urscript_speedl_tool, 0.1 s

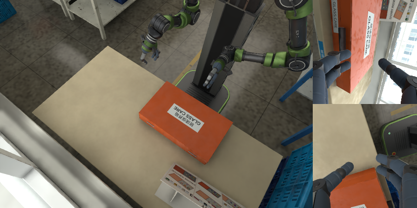R -27 978 792, 0 100 0, 79 0 61, 40, tips 0 -29 146, 12 28 147, -12 28 147. L 289 1003 647, -54 44 -72, -26 -90 -35, 49, tips 0 33 145, 12 -33 146, -12 -33 146. Base. Camera 1964, 1 89 46, 100 -1 0

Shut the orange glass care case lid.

speedl(in_tool([0.000, 0.000, 0.000, 0.00, 0.00, 0.00]), a=5) # right
rq_move(173) # right
set_thumb([0.000, 0.000, 0.000]) # right
set_index([0.000, 0.000, 0.000]) # right
set_middle([0.000, 0.000, 0.000]) # right
speedl(in_tool([0.001, 0.002, -0.007, 0.00, 0.00, 0.00]), a=5) # left
rq_move(154) # left
set_thumb([0.000, 0.000, 0.000]) # left
set_index([0.000, 0.000, 0.000]) # left
set_middle([0.000, 0.000, 0.000]) # left
set_base([0.000, 0.000, 0.00])
